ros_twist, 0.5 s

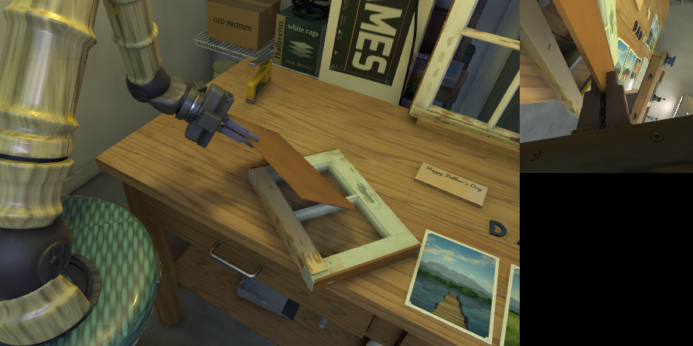R 406 267 170, 82 -28 -49, 55 18 82, 3. Camera 252 -325 632, 21 71 -67, 97 -24 5

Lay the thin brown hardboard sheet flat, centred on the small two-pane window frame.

twist: {linear: {x: 0.162, y: -0.082, z: -0.028}, angular: {x: 0.00, y: 0.00, z: -0.27}}
gripper: {position: 0.000}
